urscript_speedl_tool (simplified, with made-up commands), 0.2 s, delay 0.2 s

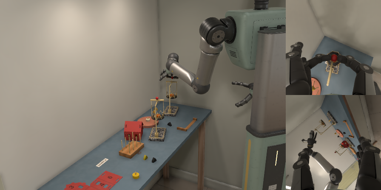R 565 649 1657, -86 34 37, 4 79 -62, 126, tips 0 -75 145, 23 74 147, 0 74 147, -23 74 147. L 181 606 1941, 2 77 64, 98 10 -15, 12, tips 0 18 129, 23 -84 142, 0 -12 131, -23 -84 142. Base. Camera 871, -2 35 94, 100 5 0

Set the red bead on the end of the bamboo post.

right: speedl(in_tool([0.000, 0.000, 0.000, 0.00, 0.00, 0.00]), a=5)
right: rq_move(0)
right: set_thumb([0.000, 0.000, 0.000])
right: set_index([0.000, 0.000, 0.000])
right: set_middle([0.000, 0.000, 0.000])
right: set_ring([0.000, 0.000, 0.000])
left: speedl(in_tool([-0.002, 0.001, 0.001, 0.00, 0.00, 0.00]), a=5)
left: rq_move(255)
left: set_thumb([0.000, 0.000, 0.000])
left: set_index([0.000, 0.000, 0.000])
left: set_middle([0.000, 0.000, 0.000])
left: set_ring([0.000, 0.000, 0.000])
set_base([0.000, 0.000, 0.00])
